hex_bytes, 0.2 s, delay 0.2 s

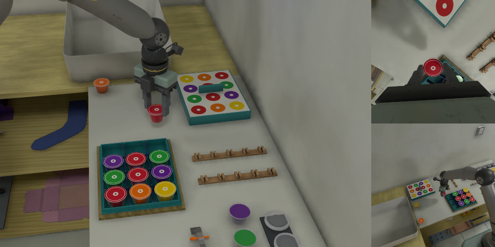R -73 740 1053, 0 100 1, 82 0 -58, 51. Camera 843, 1 60 80, 100 -1 0

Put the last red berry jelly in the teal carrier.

72889F9218008008008BE
